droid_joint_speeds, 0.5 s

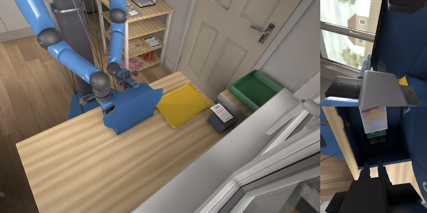R joints -14 13 79 0 -92 -76, 502 -112 86, 0 1 -100, 100 0 0, 25. L joints -37 -3 70 -131 -51 45, 529 41 205, 97 0 22, 22 0 -97, 18. Torso joints 776. Base. Camera 1000 -290 834, -40 46 -79, 61 78 14

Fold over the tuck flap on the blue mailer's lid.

[0.00, 0.00, 0.00, 0.00, 0.00, 0.00, 0.73, 0.01, -0.36, 1.01, 1.68, 0.54, -1.60, 0.68, 0.001, 0.000, 0.000, 0.000]
